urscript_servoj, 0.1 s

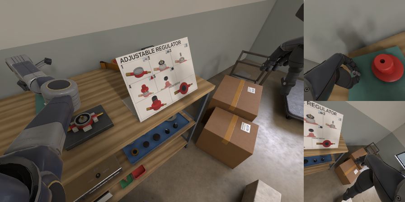R joints 47 96 -37 93 71 -115 34, 481 -256 292, 0 0 -100, 100 0 0, 96, tips 15 -12 123, 21 106 124, 4 106 125, -13 107 122, -28 104 102. L joints 33 86 78 31 -82 -57 8, 516 732 37, 0 0 -100, -34 -94 0, 11, tips 16 -33 124, 24 -59 125, 7 -59 125, -10 -40 62, -21 -39 56. Torso joints 488. Base. Head 12 44. Camera 114 18 493, 70 15 -70, 21 -98 0
servoj([0.8210, 1.6801, -0.6371, 1.6225, 1.2340, -2.0123, 0.5958]) # right
rq_move(0) # right
set_thumb([0.015, -0.012, 0.123]) # right
set_index([0.021, 0.106, 0.124]) # right
set_middle([0.004, 0.106, 0.125]) # right
set_ring([-0.013, 0.107, 0.122]) # right
set_little([-0.028, 0.104, 0.102]) # right
servoj([0.5692, 1.5072, 1.3579, 0.5496, -1.4328, -0.9874, 0.1374]) # left
rq_move(225) # left
set_thumb([0.016, -0.033, 0.124]) # left
set_index([0.024, -0.059, 0.125]) # left
set_middle([0.007, -0.059, 0.125]) # left
set_ring([-0.010, -0.040, 0.062]) # left
set_little([-0.021, -0.039, 0.056]) # left
set_torso([0.488])
set_base([0.000, 0.000, 0.0000])
set_head([0.2107, 0.7688])

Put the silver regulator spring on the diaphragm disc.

servoj([0.8229, 1.6752, -0.6385, 1.6274, 1.2327, -2.0105, 0.5963]) # right
servoj([0.5455, 1.5383, 1.3827, 0.5901, -1.4582, -1.0068, 0.1121]) # left
rq_move(255) # left
set_thumb([0.016, -0.037, 0.122]) # left
set_index([0.023, -0.056, 0.124]) # left
set_middle([0.006, -0.057, 0.123]) # left
set_ring([-0.010, -0.040, 0.059]) # left
set_little([-0.021, -0.039, 0.055]) # left
set_torso([0.490])
set_base([0.000, 0.000, -0.0006])
